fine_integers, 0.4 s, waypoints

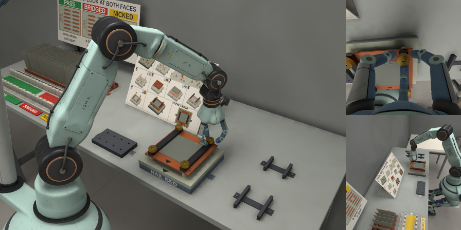R 418 -230 97, 0 0 -100, -58 -81 0, 38, tips 0 -26 146, 24 14 147, -23 14 146. Base. Camera -411 -712 853, 65 51 -56, 60 -80 -4
41839,-22959,9721,-29911,9562,77,3774,0,-2635,14629,2356,1360,14691,-2323,1385,14648,0,0,0

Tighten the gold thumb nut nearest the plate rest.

40707,-22925,11533,-30650,6846,86,3768,0,-2631,14633,2358,1400,14675,-2356,1455,14650,0,0,0
